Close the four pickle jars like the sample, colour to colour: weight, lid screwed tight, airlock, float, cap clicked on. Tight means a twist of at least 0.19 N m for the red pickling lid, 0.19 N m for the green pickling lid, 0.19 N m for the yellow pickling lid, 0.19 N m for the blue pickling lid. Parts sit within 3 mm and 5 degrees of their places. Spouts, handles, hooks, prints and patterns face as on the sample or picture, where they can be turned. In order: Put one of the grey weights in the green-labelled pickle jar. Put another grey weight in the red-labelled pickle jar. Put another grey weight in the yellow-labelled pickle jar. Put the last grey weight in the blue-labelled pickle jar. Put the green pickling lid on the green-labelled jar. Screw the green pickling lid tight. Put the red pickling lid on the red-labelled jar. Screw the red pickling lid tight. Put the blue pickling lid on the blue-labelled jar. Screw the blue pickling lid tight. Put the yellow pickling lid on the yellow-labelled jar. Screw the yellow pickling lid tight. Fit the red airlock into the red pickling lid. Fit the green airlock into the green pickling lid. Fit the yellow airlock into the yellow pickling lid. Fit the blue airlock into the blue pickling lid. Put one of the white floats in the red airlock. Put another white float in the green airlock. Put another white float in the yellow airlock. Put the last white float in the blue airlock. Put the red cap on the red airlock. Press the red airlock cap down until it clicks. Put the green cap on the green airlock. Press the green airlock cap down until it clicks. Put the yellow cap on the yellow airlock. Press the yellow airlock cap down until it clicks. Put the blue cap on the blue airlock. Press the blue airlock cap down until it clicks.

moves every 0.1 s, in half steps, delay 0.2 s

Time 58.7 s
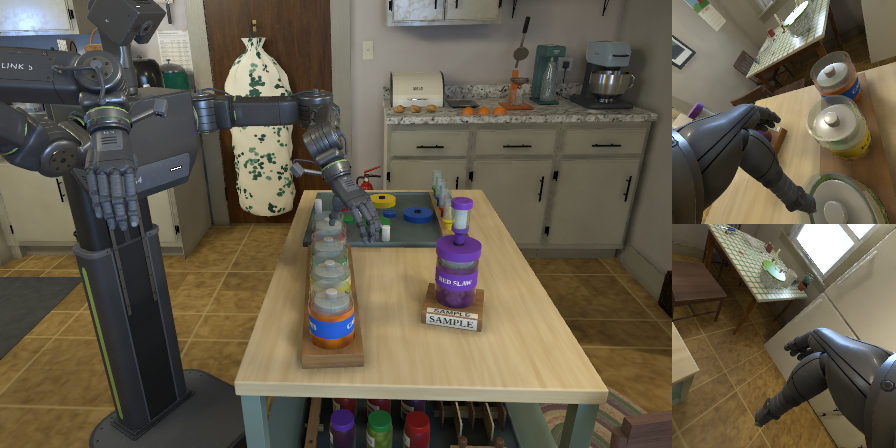C523 R423561421500600500531500405081t513490603i518589604m503590605r489590602l476588586e339513435 L506602489500600499439501579080t513519599i518404600m503403601r490402597l476405581e487555584

L532502653500504502500e469500633
L532504653500504502500e461502629
L532504651502506500500e453502621
L530504651e447502615
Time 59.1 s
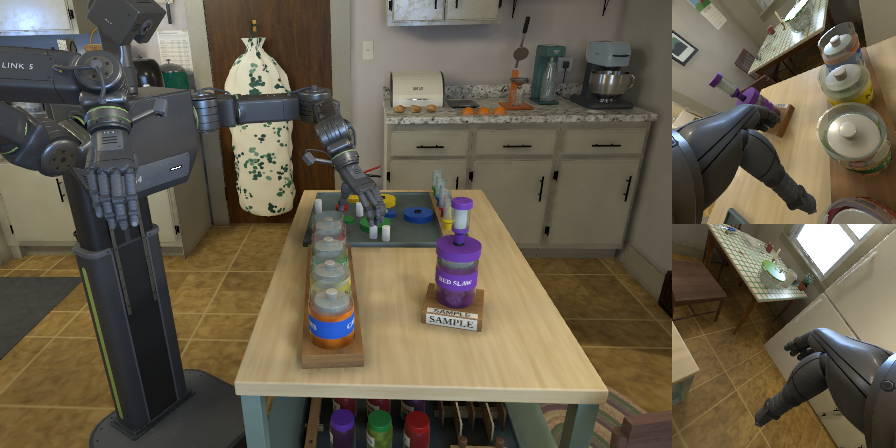C523 R423561421500600500531500405081t513490603i518589604m503590605r489590602l476588586e339513435 L511603512500600499441501580080t513519599i518403599m503402601r490402597l476405581e484555606

L530502649502504500500e441502605
L530504649500504500500e436502600
L530504649500504500500
L530508649500504500500
